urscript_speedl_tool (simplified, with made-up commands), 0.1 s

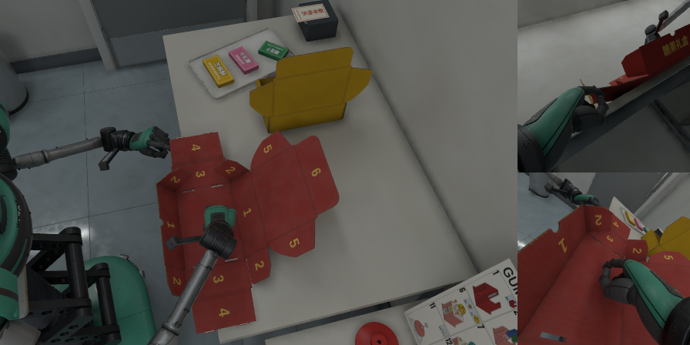R -114 1055 494, -1 100 5, -10 -5 99, 0, tips 33 78 94, 29 110 122, 5 40 64, -10 38 59, -22 37 55. L -262 1094 766, 88 41 -24, -39 91 12, 0, tips 32 -78 94, 28 -109 121, 6 -40 64, -10 -37 58, -22 -38 55. Base. Camera 1842, 0 84 54, 100 0 0

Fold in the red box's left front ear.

right: speedl(in_tool([0.000, 0.000, 0.000, 0.00, 0.00, 0.00]), a=5)
right: rq_move(255)
right: set_thumb([0.000, 0.000, 0.000])
right: set_index([0.000, 0.000, 0.000])
right: set_middle([0.000, 0.000, 0.000])
right: set_ring([0.000, 0.000, 0.000])
right: set_little([0.000, 0.000, 0.000])
left: speedl(in_tool([0.093, -0.200, -0.043, -0.21, 0.31, 0.12]), a=5)
left: rq_move(255)
left: set_thumb([0.000, 0.000, 0.000])
left: set_index([0.000, 0.000, 0.000])
left: set_middle([0.000, 0.000, 0.000])
left: set_ring([0.000, 0.000, 0.000])
left: set_little([0.000, 0.000, 0.000])
set_base([0.000, 0.000, 0.00])
